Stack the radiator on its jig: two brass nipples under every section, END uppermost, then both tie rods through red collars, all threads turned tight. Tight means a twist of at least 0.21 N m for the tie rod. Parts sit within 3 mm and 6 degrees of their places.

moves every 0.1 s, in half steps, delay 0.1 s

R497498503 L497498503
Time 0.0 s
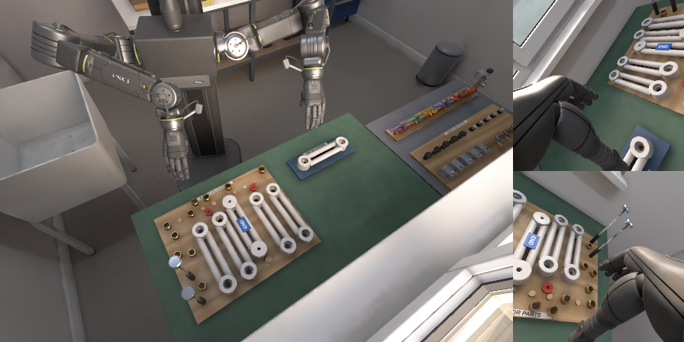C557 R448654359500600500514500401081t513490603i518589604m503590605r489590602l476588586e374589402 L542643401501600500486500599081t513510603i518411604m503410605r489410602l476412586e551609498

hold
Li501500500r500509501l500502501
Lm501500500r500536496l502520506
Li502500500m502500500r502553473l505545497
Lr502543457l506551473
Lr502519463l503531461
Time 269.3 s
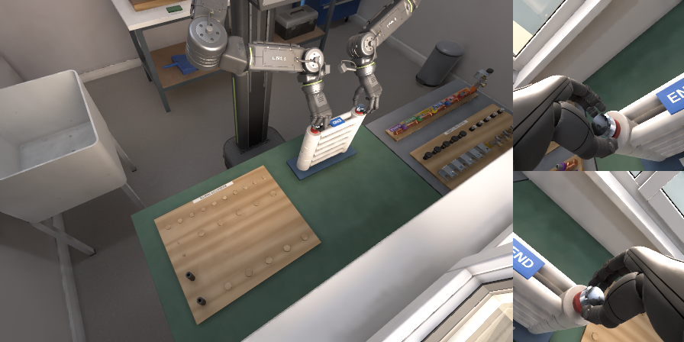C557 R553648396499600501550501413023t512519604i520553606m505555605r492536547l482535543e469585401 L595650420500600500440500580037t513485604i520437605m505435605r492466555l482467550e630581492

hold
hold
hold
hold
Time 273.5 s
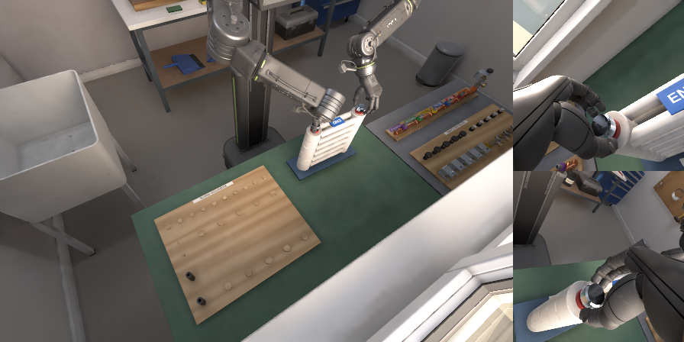C557 R552650396501600500531499595034t512516605i520562605m505563605r492534555l482533550e483579400 L595650420500600500440500580037t513485604i520437605m505435605r492466555l482467550e630581492

R496498501499494501500
hold
hold
Rt500505500i500496500m500495500 Lt500496500i500504500m500504500
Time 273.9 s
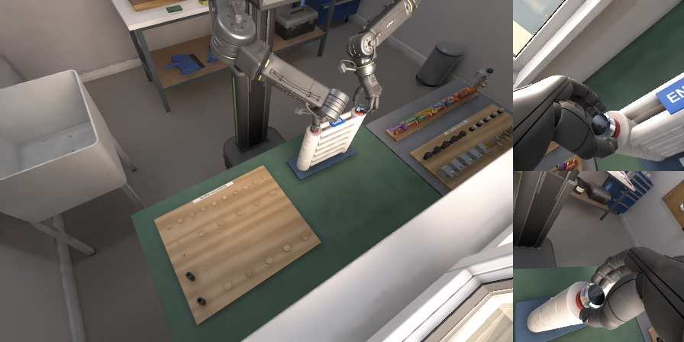C557 R552650396500600500526500597034t512516605i520562605m505563605r492534555l482533550e485579400 L595650420500600500440500580037t513485604i520437605m505435605r492466555l482467550e630581492

R499500501499502501500 L501500504500502500500t500495500
R499500501499504501500t500505500i500496500m500495500 L501498504500504500500i500504500m500505500
Rt500505500i500496500m500495500 Lt500496500i500504500m500505500
R499498501500504500500t500503499i500499500m500498499 L499498501500504500500t500501500i500504500m500504500
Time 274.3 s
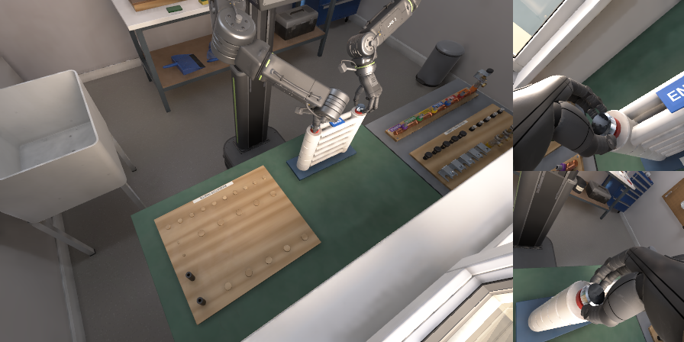C557 R552650396500600500527500596026t512520605i520559605m505559606r492534555l482533550e485579400 L596650420500600500441500580028t513481604i520441605m505440605r492466555l482467550e630581493

R499500501500510500500t501510497i500496499m500495498r500500499l500500499 L499500501500510500500i500504500m500505500
R499500501500548500500t502517495i499493498m500492497r500500497l500500498e460494495 L499500501500548500500t500495499i499501500m500501499
R499500501500590500500t502519494i499491497m499491496 L497498503500590500500t501487497i499504499m500504498r500500498l500499499
R497498503499622499500i499490498m499490497l500500498e405474492 L499498504500622500500t501481495i499507498m500507497l500500498e532446539
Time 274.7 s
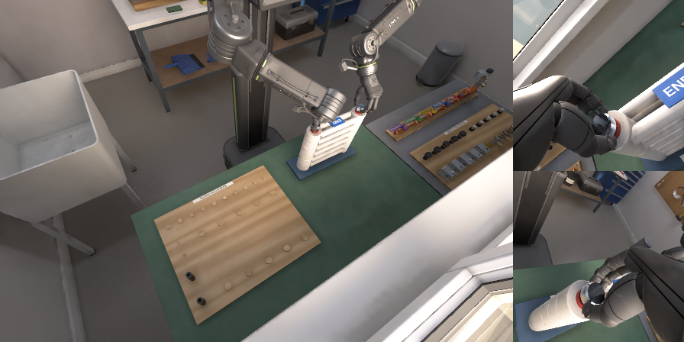C557 R552650396499600500541501591023t513522604i520558605m506558605r492534553l482533549e483579400 L596650420500600501454499589025t513481604i520443605m505443605r492466555l482467550e631580494

R497498503499630499500r500500498l500500498 L499496504499630501500t501482495i499508497m500508497r500500497
R499498501500610497500r500500498 L500496503496610501500t500483495i499510497m500510496l501500498e508426494
R499498501501584496500r500500498l501500498 L500494500494582503500t500484496m500511497r500500498l501500498
R499498501501564499500e490456496 L500494500497562503500r500500498
